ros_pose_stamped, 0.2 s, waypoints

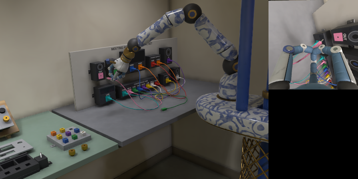R 606 360 199, 62 16 -77, 59 -75 31, 0, tips 0 -9 133, 4 3 129, -8 6 133. Base. Camera -556 1262 526, 71 -65 -26, -69 -73 -5
pose: {position: {x: 0.6060, y: 0.3604, z: 0.1988}, orientation: {x: 0.872, y: 0.353, z: 0.336, w: 0.043}}
gripper: {position: 0.0002}
thumb: {thumb_x: 0.0000, thumb_y: -0.0090, thumb_z: 0.1330}
index: {index_x: 0.0041, index_y: 0.0029, index_z: 0.1294}
middle: {middle_x: -0.0082, middle_y: 0.0062, middle_z: 0.1334}
base: {forward: 0.0000, left: 0.0000, turn_left: 0.000}

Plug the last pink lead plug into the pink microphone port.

pose: {position: {x: 0.6311, y: 0.3473, z: 0.2066}, orientation: {x: 0.897, y: 0.280, z: 0.335, w: 0.073}}
gripper: {position: 0.0000}
thumb: {thumb_x: 0.0000, thumb_y: 0.0040, thumb_z: 0.1240}
index: {index_x: -0.0079, index_y: -0.0041, index_z: 0.1204}
middle: {middle_x: 0.0078, middle_y: -0.0048, middle_z: 0.1194}
base: {forward: 0.0002, left: 0.0000, turn_left: 0.000}
